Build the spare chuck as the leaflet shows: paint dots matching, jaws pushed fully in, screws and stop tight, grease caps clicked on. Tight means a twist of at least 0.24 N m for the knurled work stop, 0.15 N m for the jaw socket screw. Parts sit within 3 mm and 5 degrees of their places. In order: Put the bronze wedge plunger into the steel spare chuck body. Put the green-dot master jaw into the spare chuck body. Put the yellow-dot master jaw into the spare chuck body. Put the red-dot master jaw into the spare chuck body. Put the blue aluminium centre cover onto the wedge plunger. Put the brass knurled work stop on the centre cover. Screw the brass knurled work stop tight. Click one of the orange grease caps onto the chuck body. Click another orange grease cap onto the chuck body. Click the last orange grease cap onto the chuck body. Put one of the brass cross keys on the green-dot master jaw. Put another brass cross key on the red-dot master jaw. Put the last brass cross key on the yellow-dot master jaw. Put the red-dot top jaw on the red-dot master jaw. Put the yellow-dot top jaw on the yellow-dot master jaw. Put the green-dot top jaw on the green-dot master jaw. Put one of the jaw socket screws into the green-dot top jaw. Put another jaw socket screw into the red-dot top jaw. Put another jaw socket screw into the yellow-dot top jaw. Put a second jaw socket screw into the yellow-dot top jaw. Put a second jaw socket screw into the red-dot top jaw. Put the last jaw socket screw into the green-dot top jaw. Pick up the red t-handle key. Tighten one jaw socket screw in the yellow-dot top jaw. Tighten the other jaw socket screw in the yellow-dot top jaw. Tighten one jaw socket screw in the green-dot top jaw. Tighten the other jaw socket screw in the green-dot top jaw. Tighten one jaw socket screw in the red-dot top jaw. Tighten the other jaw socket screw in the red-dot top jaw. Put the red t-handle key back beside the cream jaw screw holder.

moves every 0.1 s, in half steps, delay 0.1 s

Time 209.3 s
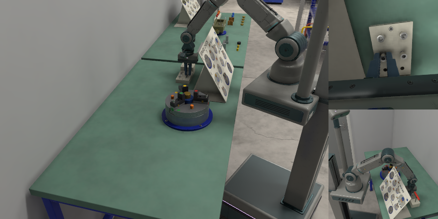C533 R525702650500600500405500530012e579577627

R500464494
R497454489
R493442480
R491434471
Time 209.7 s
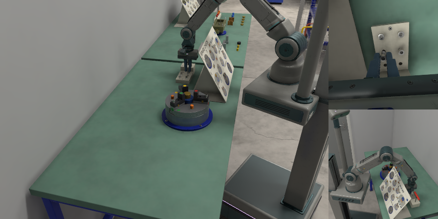C533 R525694649500600500405500530012e582572625

R490430458
R491434446
R489442429500498500500
R485448414
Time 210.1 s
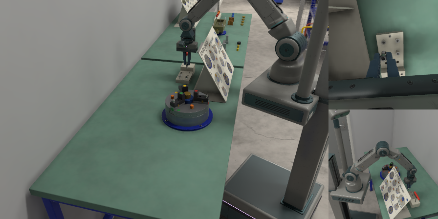C533 R523678638500600500405500530012e587561615

R484452407500496500500
R484452407
R484452407498498500500
R484452407498498500500
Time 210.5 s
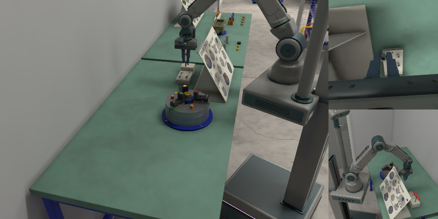C533 R520667618500600500404500528012e590555604

R484454407500496500500
R484456407
R483468403500498500500
R482484400498498500500
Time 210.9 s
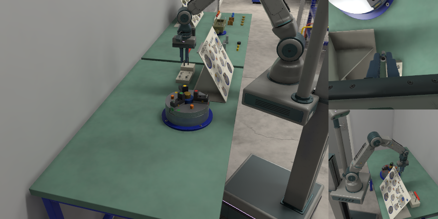C533 R517657597500600500403500526012e592552595

R484508401498496500500
R485528412
R491550440
R495564470e463524484
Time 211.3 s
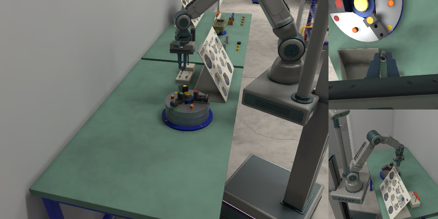C533 R514661577500600500403500524012e586555589

R498556491
R499538498
R500518500
hold
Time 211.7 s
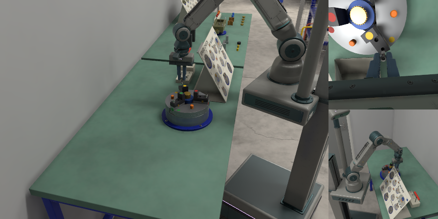C533 R513671575500600500403500524012e582558588

hold
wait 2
R502504500
R502510499502500499500
R500514498
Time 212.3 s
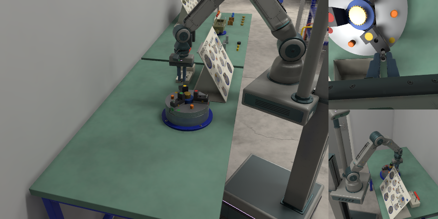C533 R513672575500600500403500524012e581558588

R498512500
R500510502
R501508502
R502506500
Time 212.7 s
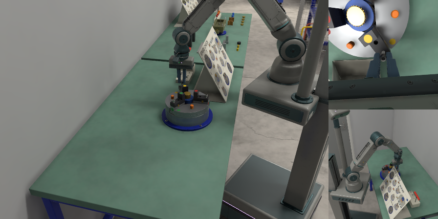C533 R513674574501600501403500524012e579559587

hold
hold
hold
R500506500
R500512500
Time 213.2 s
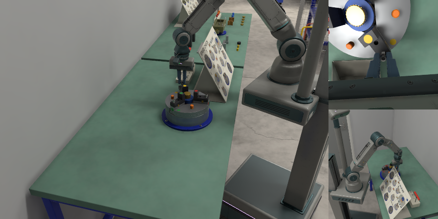C533 R513675574501600501403500524012e579559587

R500516500
R500514502
R501510502
R502504500500500500514
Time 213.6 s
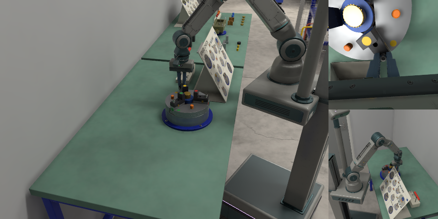C533 R513678574501600501403500524012e577561587

hold
hold
hold
R500496500
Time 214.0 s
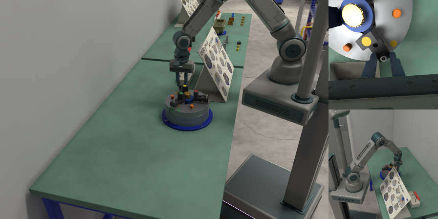C533 R514679574501600501403500524026e577561587

R500486500
R499474504
R501462521500500500503
R501460544
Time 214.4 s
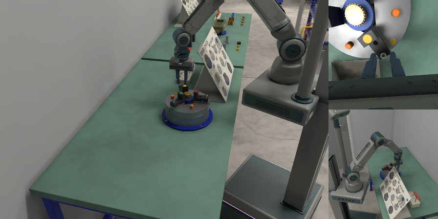C533 R513675575501600501403500524026e579560588

R503482571
R502510591500502500500
R502526599
R503528602500502502500
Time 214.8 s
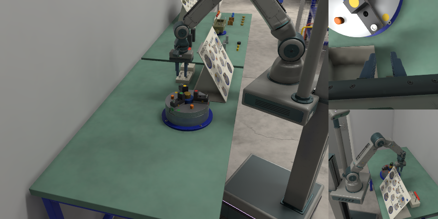C533 R513673592501600501403500525029e582558594

R505526602
R505524602500502500500
R503526602
R503526602500502500500
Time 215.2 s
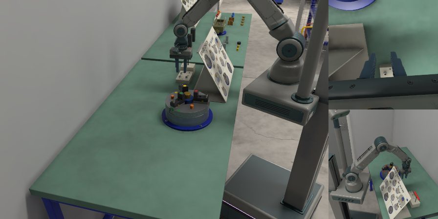C533 R514679617500600500403500526029e581564608

R505526602
R505526600500502500500
R504526598
R503526596502502500500
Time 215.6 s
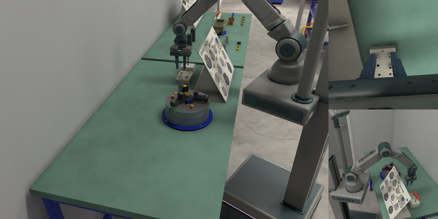C533 R514684636500600500404500527029e580569617

R505532578
R508536558
R507532537
R507524522
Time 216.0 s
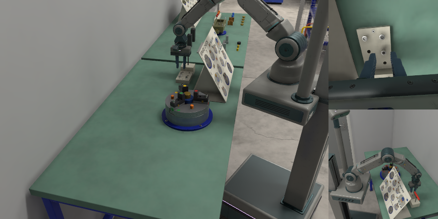C533 R515692652500600500404500528029e579578627

R504512509
R501504502
hold
hold
R500506500
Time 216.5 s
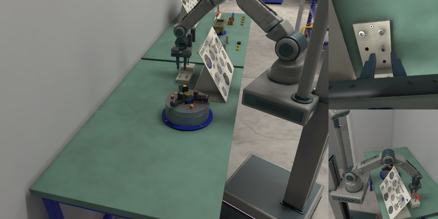C533 R516694654500600500404500528029e578579628

R500514498498502501500
R499526498
R500530500
R500526500
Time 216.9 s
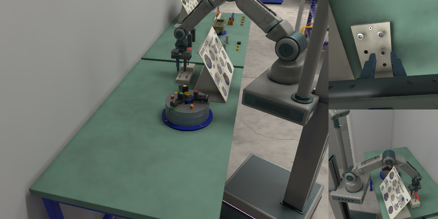C533 R516699653500600499404500529029e577581630

R500518500
R500510500
hold
hold
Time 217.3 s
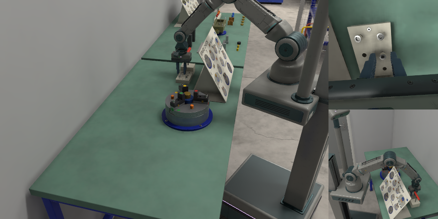C533 R516702653500600499404500529029e576583630

R500500500500500500471
hold
hold
hold
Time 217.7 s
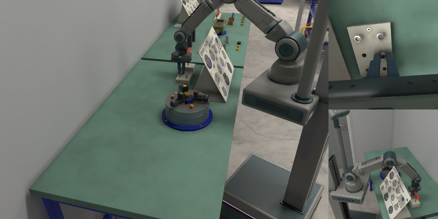C533 R516702653500600499404500529012e576583630

R500498500
R500488500
R500476498
R501464496
R498456491
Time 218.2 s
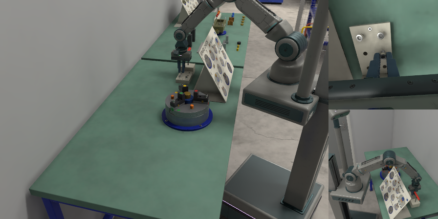C533 R516698653499600499404500528012e577581630

R495448480
R492442467500498500500
R493446447500494500500
R496456427500488500500e505460454
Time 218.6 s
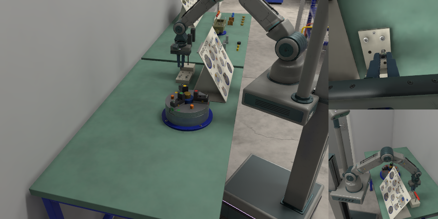C533 R514685646499600500404499527012e581572624

R499466413500484498500
R499472407500482498500
R499474405500480500500
R500472403498480500500
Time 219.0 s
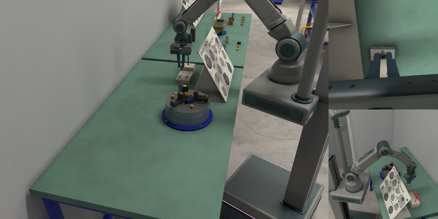C533 R514679628500600500401500515012e582566615

R500472403498482500500
R498474402500482500500
R498474402500482500500
R500472403500482500500
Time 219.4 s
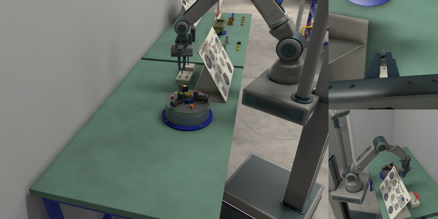C533 R514673607499600500400499501012e584560606

R500472403498480500500
R497472404498480500500
R497476404500482500500
R499482405500482500500
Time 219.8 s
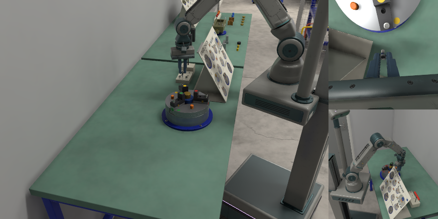C533 R515667583500600500401500485012e585556595

R499498413500484500500
R499516432500488500500
R500526461498492500500
R500526485
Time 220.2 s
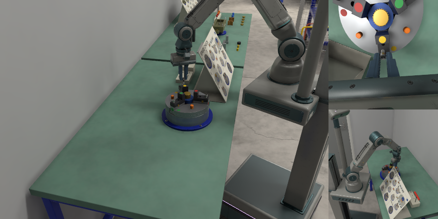C533 R515668569500600500403500476012e583557591

R500514498
hold
hold
hold
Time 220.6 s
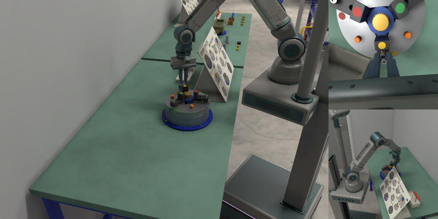C533 R515671568500600499403500475012e581558590

R500506502502500500500
R500514500
R500516500
R500512502
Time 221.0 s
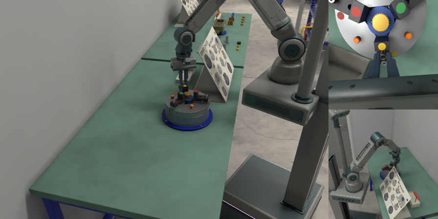C533 R515673568500600500403500475012e580559590

R501510502
R502508500
R500504500
hold
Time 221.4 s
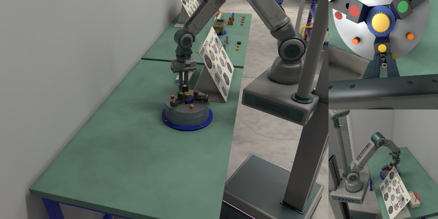C533 R515675568500600500403500475012e579560590

hold
R500500500
R500502500
R500506500
R500512500
R500516500
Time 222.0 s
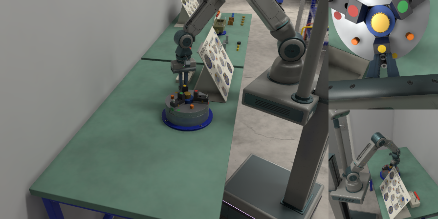C533 R515676568500600500403500475012e579560590

R500516502
hold
R500502500502500500514
hold
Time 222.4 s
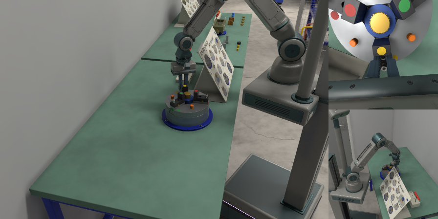C533 R515678568499600500403499475012e577561590

hold
hold
R502498500
R500486500
R500470500
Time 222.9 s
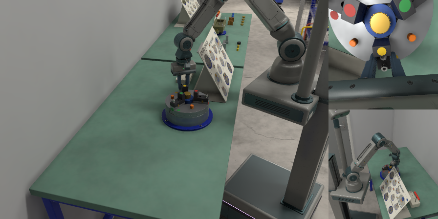C533 R515678568499600501403500476026e578561590

R500448500
R500432506498500500503
R505428528498508500500
R509434554500516500500
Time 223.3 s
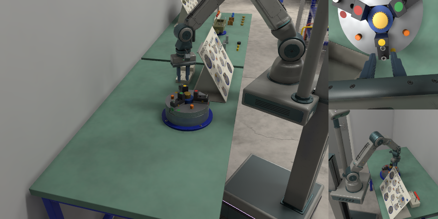C533 R515664571499600500403499478029e585555591

R511446579500524500500
R513462596500528500500
R513480604500530500500
R515494605500530498500
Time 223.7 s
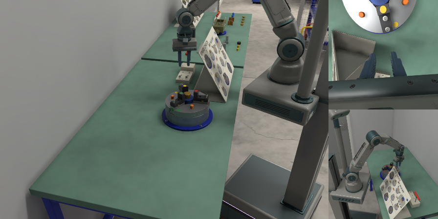C533 R517656588499600500400499494029e592552594

R513510604500530498500
R511526602500530500500
R511546594500528500500
R511562585500526500500
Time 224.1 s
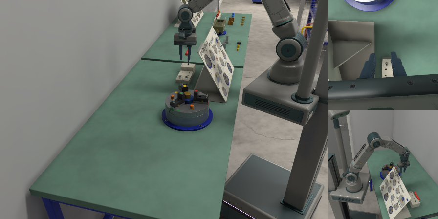C533 R519661612500600500402500520029e593553603

R511572577500524500500
R510576575500522500500e469534533
R510578573502520500500
R509578570502520500500
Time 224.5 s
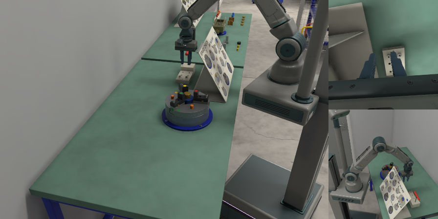C533 R521677629500600500407500536029e586561611

R510574566500520500500
R508566560500518500500
R504550534
R501534511501504502500
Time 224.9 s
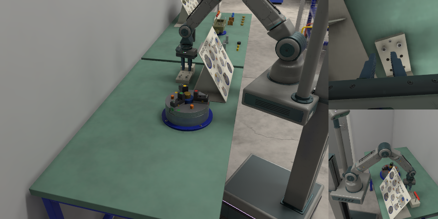C533 R523691640500600500412501547029e581568618

R502518500
R502504500500500500500
hold
hold
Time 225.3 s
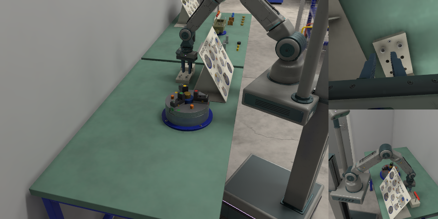C533 R523694641500600500412500548029e580571620

R500508498
R500516500
R500526500
R498530500
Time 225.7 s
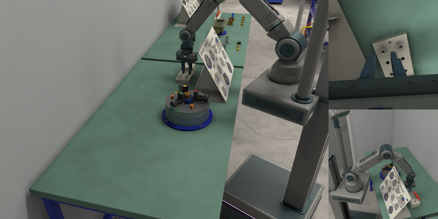C533 R523696641500600500412500548029e579572620

R500526500
R500518500
R500508500
hold
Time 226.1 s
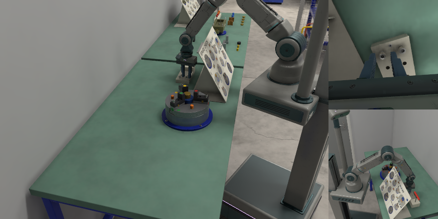C533 R523701641500600500412500548029e577575622

hold
R500500498500500500471
hold
hold
hold
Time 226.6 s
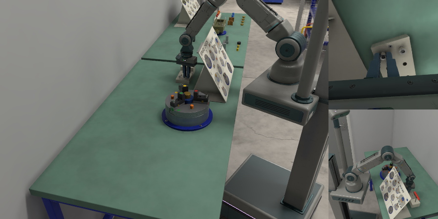C533 R523702641500600500412500548012e576575622

R500494500
R502484500
R502470500
R500456500
